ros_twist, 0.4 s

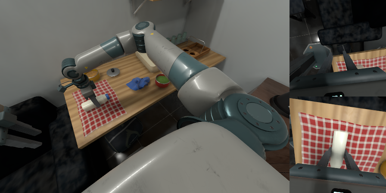R 567 27 23, -1 0 -100, 100 0 -1, 49. L 430 263 141, 0 0 -100, 100 0 0, 44. Base. Head -34 54. Camera 117 -39 544, 49 -33 -81, -56 -83 0

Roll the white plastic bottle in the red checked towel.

right_twist: {linear: {x: 0.000, y: 0.002, z: 0.003}, angular: {x: 0.01, y: 0.00, z: 0.00}}
right_gripper: {position: 0.072}
left_twist: {linear: {x: 0.000, y: -0.001, z: 0.001}, angular: {x: 0.00, y: 0.00, z: 0.00}}
left_gripper: {position: 0.044}
cmd_vel: {linear: {x: 0.000, y: 0.000}, angular: {z: 0.000}}
head: {pan: 0.00, tilt: 0.00}
